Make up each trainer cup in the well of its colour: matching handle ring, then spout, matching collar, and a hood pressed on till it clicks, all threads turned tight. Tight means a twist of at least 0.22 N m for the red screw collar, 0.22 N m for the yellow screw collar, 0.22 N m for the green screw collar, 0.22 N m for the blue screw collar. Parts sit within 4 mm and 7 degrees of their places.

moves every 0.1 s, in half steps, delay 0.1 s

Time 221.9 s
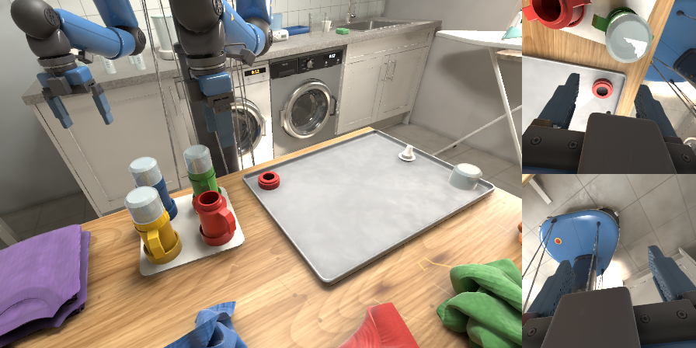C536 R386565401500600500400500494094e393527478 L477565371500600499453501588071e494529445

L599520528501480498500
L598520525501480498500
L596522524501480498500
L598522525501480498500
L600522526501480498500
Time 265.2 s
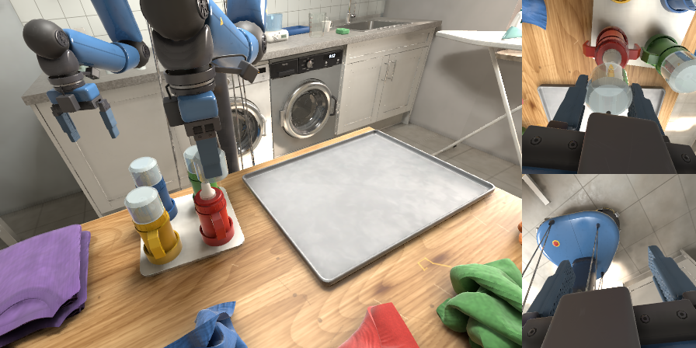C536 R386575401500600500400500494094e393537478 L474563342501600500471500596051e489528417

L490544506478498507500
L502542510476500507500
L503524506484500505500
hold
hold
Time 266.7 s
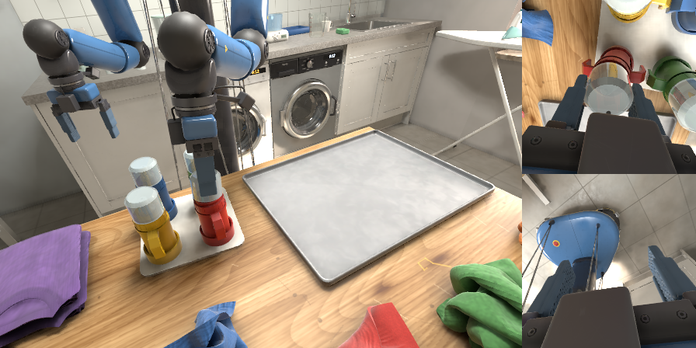C536 R386575401500600500400500494094e393537478 L470573341496599483469515594053e490533427

L499504497518500496500
L499504497521500495500
L499504497521500495500
L500504500
L501504503
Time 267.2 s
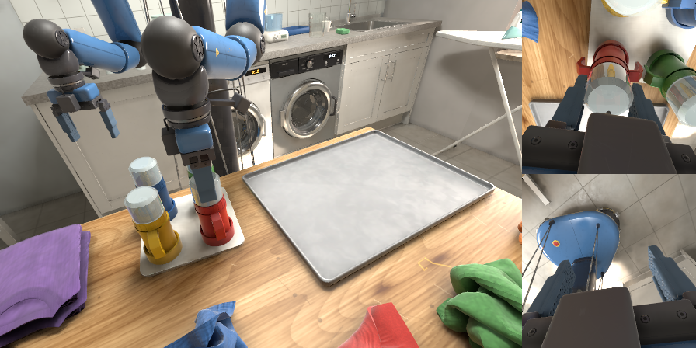C536 R386575401500600500400500494094e393537478 L470575340500600499469501595053e488529419

L502512505
L500520504
L500526504
L502534505
hold
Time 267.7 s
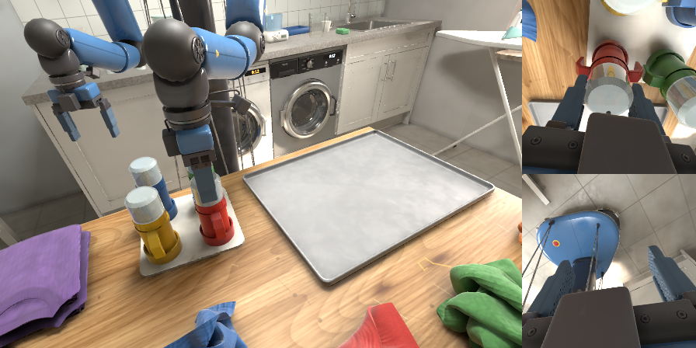C536 R386574402500600500400500493094e393537478 L470575341500600499469501595053e488528418

L502532505503500499500
hold
hold
L501516503
L500502500503500499518
L501500498
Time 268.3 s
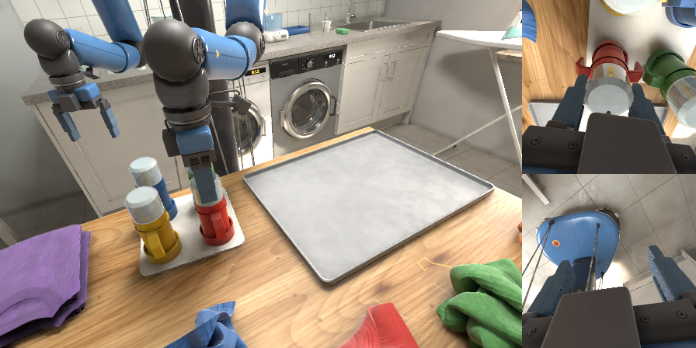C536 R386575402500600500400500494094e393537478 L470575341500600499470501595053e488529418

L500500500
hold
hold
hold
L500496500
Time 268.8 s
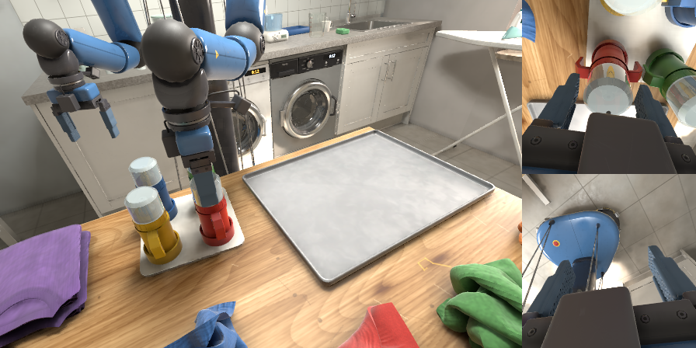C536 R386574402500600500400500494094e393537478 L470575341500600500470500595071e488528418

L502482501
L504464502500498500500
L507448504
L512442507500496500500
L524464515500492500500
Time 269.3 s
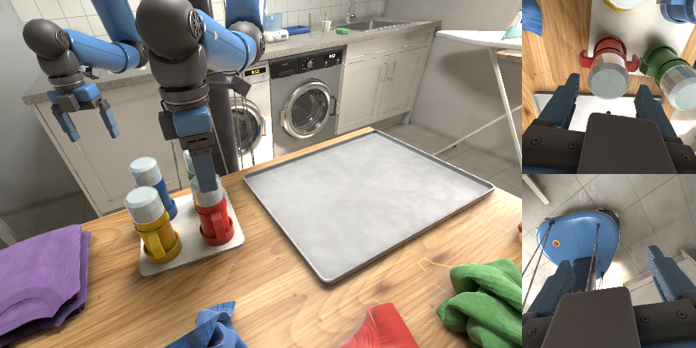C536 R386574401500600500400500494094e393537478 L471566342500600500468500595071e488528418

L539494525500486500500
L554518543500478500500
L563528556500474500500
L561532569502472501500
L552530577503472499500
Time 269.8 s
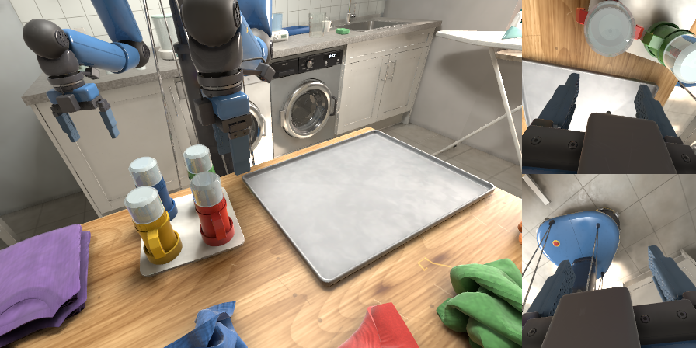C536 R386575401500600500400500494094e393537478 L484568353500600499451501587071e493533426

L536528585501472498500
L520524590500472500500
L500518593500470500500
L484512594501470498500
L472508591501472498500
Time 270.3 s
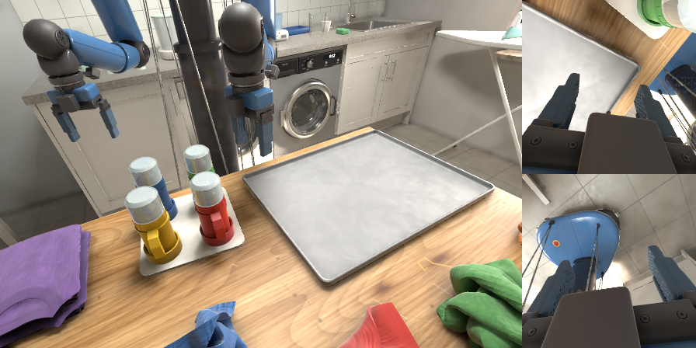C536 R386574401500600500400500494094e393537478 L490574377500600499429501570071e497539451

L465504583502474501500
L469504563502478501500
L477506540502486501500
L486504518502494501500
L495500504500498500500
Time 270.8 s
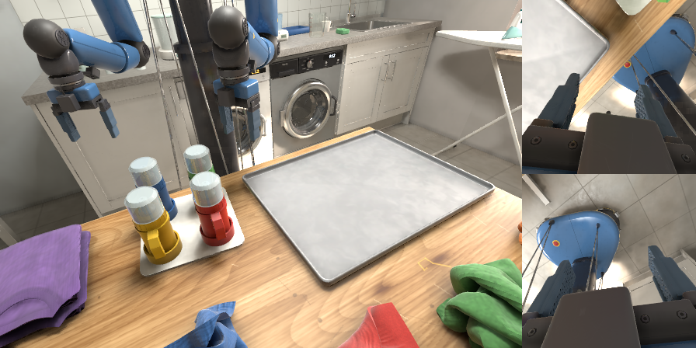C536 R386574402500600500400500494094e393537478 L483575395500600500417500555071e500540469

L500500500
hold
hold
hold
hold
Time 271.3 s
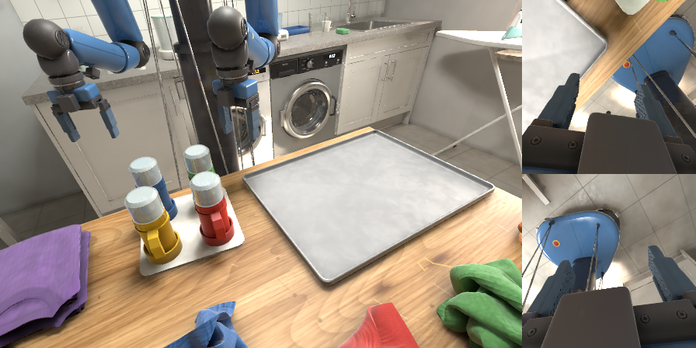C536 R386574401500600500400500494094e393537478 L483575395500600500416501555071e500540469

hold
hold
hold
hold
hold
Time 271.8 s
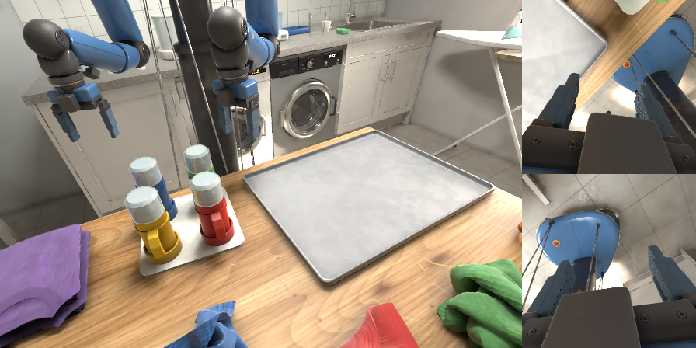C536 R386574401500600500400500494094e393537478 L483575395500600500416501555071e500540469

done
